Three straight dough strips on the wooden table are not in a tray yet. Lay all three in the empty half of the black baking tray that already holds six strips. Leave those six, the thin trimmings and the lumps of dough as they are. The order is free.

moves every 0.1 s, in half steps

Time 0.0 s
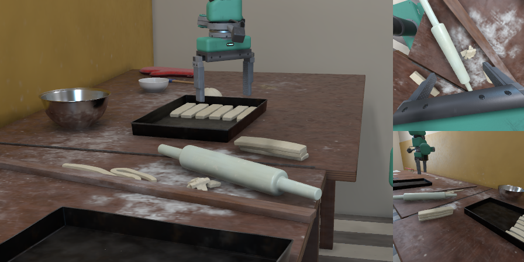C515 R513574596500600500414500448110e568483600

R500498500500500500493
R508504515503496504500
R523516541509488509485
R536524565514480513500
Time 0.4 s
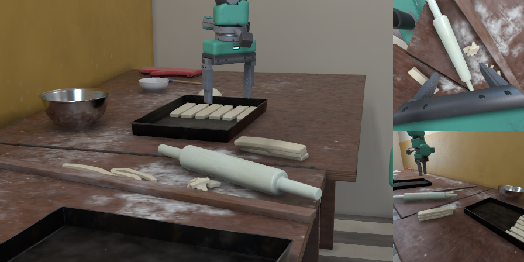C515 R516576602495600504418498443095e571482601

R544534580517476515492
R550538587519474516500
R551536590520472518493
R547534584518474517500
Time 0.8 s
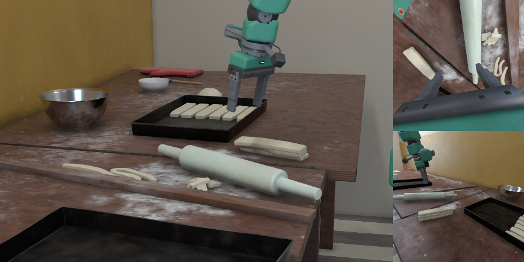C515 R526585621480597515431497428080e583481606

R542528575517480515500
R527520550514488509500
R510506520505494503500
hold
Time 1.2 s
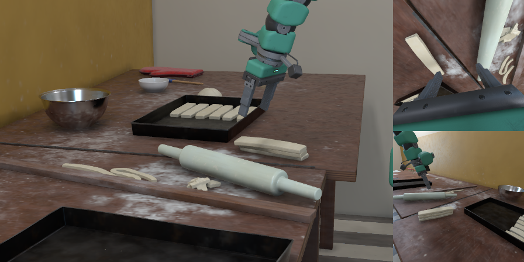C515 R531589629474594520438499422080e588482609

hold
hold
hold
hold
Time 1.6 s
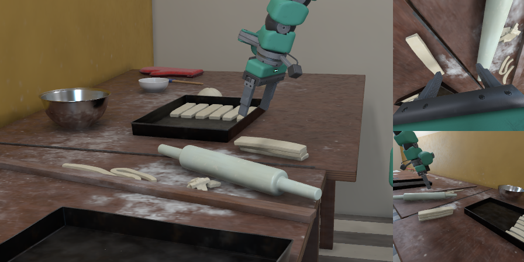C515 R531589629474594520438499422080e588482609

R502496501
hold
hold
R501500503502500501496
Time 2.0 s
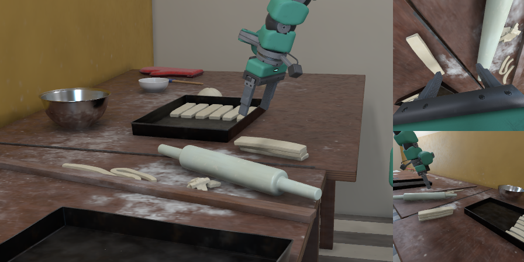C515 R531588630474594520438499422080e589482609

R510512522
R521524545501498503492
R528532562501496503500
R534538569503494504496
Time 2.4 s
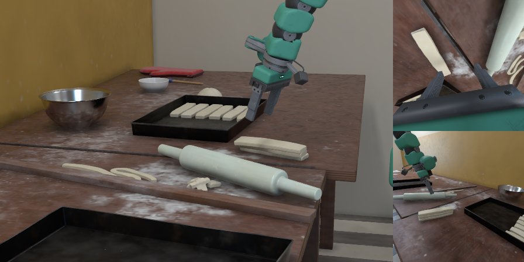C515 R536595640472594520439499421068e589484615

R534540573504494502500
R533538571504496502496
R527530557503496504500
R524522542504496502500
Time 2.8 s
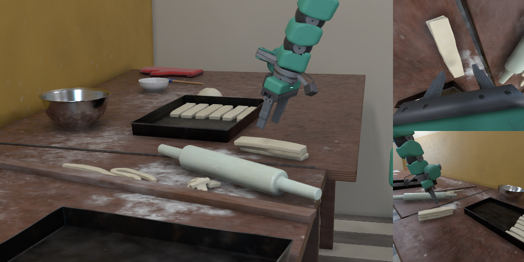C515 R543603654469593521442499418064e590489627

R511510523
R503502508502500501500
R500498500
hold
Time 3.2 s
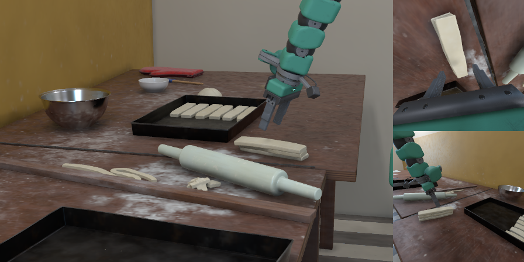C515 R544604656469593522443500418064e590490629

R497500501500500500497
R489514506
R479530512499500497494
R475540515
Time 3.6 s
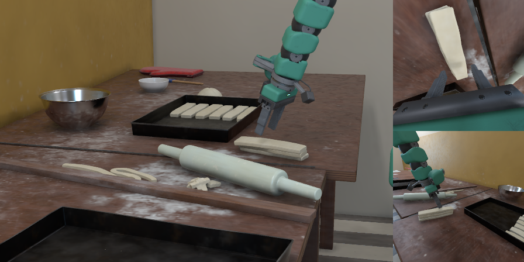C515 R540609658470593521443500418058e586493631

R481542513499500497500
R488534507
R493526506
R496512503
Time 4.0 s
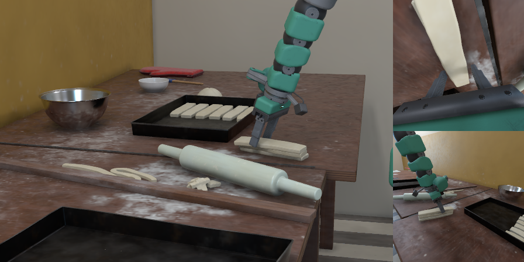C515 R538616660471594521443501418058e579500634

R500502500
hold
R501498498500500500460
R500498500500500500460
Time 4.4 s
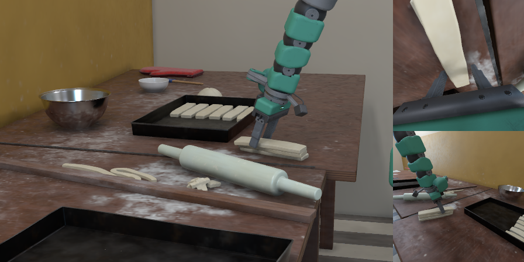C515 R538617660471593521443501418058e579500634

R500498500500500500460
R500498500500500500462
hold
hold
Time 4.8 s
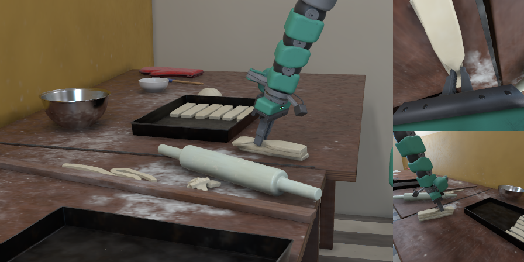C515 R538617660471593521443501418011e578500634

hold
hold
R504488497
R506468496
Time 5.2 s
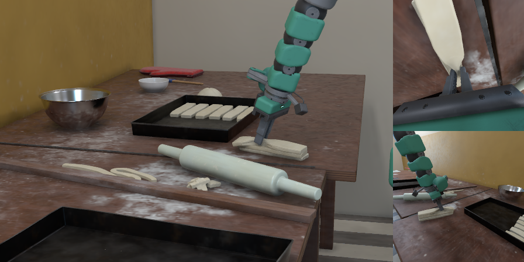C515 R538615660471593521443501418011e579500634

R510448493501500503500
R514436489
R520434485
R523436484502500501500
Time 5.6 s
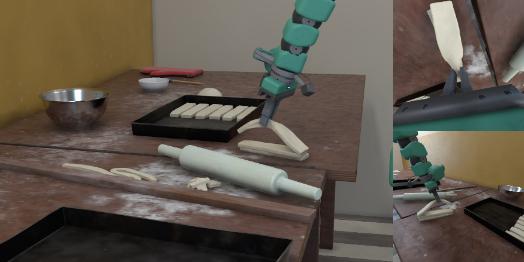C515 R542601657469593522443500418010e589490631

R520456485
R511480492
hold
hold
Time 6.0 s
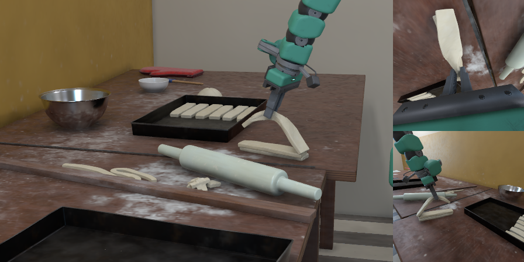C515 R544598656469593522443501418010e594486628

hold
hold
hold
R513462491500498500500
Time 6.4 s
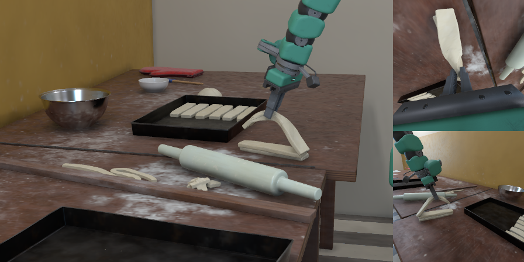C515 R544597656470593522443501418010e593486628

R525424485500496500500
R529404485499494502500e583444506
R521402497499494502500e583448517
R503420532500494500500
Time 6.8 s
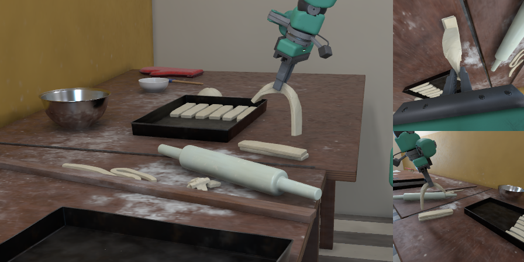C515 R549577654467592521446500416010e610475629

R476446566500494500500
R456472590499494502500
R454490593502492501500
R448494597503492504500
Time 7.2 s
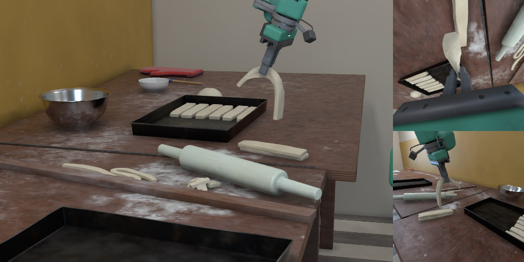C515 R540573674466592518451499413010e610475645

R449498595503494504500
R449496595503494504500
R446496596505492504500
R449496595505492504500
